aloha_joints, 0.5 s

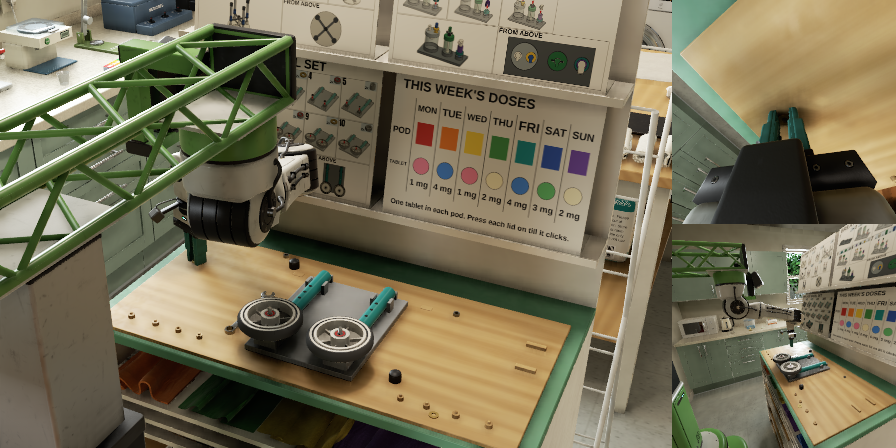R joints -8 75 -100 57 -98 74 -93, 774 388 21, 0 0 -100, -34 -94 0, 16. Torso joints 502. Base. Camera -693 -661 1059, 80 38 -47, 43 -90 1
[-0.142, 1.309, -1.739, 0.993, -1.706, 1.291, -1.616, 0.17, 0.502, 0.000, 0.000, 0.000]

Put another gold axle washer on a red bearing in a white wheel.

[0.038, 1.368, -1.777, 1.336, -1.729, 1.325, -1.453, 0.00, 0.502, 0.000, 0.000, 0.000]
